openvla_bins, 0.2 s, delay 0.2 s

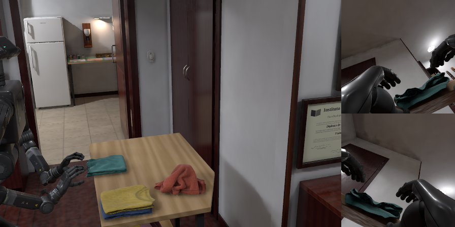R -454 315 1823, 80 -12 59, 5 -96 -27, 61, tips 15 9 124, 21 85 126, 4 85 125, -13 85 121, -27 87 109. L -488 281 1942, 99 9 -10, -6 96 27, 60, tips 15 -9 125, 21 -84 126, 4 -85 125, -13 -85 122, -28 -87 109. Base. Camera 834, -3 -95 -30

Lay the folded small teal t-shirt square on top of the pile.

135 129 130 128 128 128 161 128 128 128 128 128 128 128 128 128 128 128 128 128 128 128 135 128 130 128 128 128 159 128 128 128 128 128 128 128 128 128 128 128 128 128 128 128 128 128 128
